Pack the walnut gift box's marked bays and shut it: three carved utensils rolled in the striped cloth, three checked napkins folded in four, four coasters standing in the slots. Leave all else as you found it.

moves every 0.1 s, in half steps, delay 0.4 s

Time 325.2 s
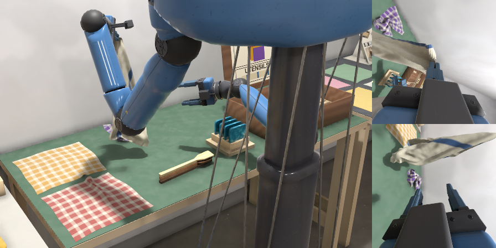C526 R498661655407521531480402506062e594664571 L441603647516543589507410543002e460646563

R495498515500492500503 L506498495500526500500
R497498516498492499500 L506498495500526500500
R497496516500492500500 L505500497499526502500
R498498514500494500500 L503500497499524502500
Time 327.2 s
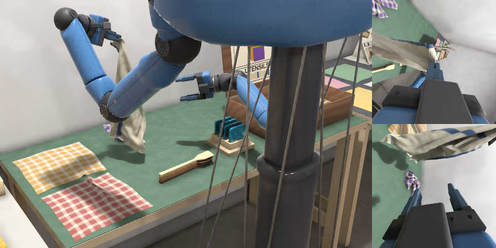C526 R496660664404521516479402503068e586666584 L444604646557543569528410534002e450636567

hold
hold
hold
hold
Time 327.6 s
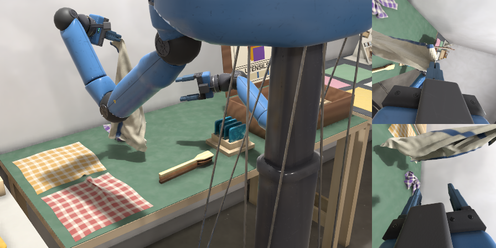C526 R496660664404521516479402503068e586666584 L444604646557543569528410534002e450636567

hold
hold
hold
hold
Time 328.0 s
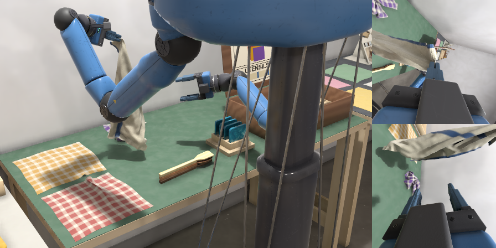C526 R496660664404521516479402503068e586666584 L444604646557543569528410534002e450636567

hold
hold
hold
hold
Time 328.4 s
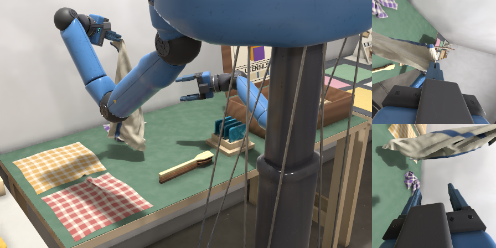C526 R496660664404521516479402503068e586666584 L444604646557543569528410534002e450636567

hold
hold
hold
hold
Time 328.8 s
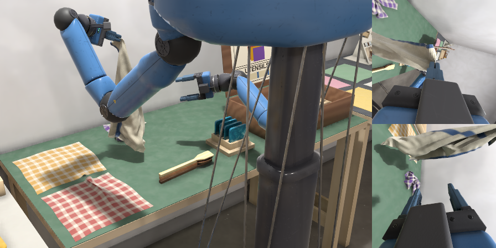C526 R496660664404521516479402503068e586666584 L444604646557543569528410534002e450636567

hold
hold
hold
hold
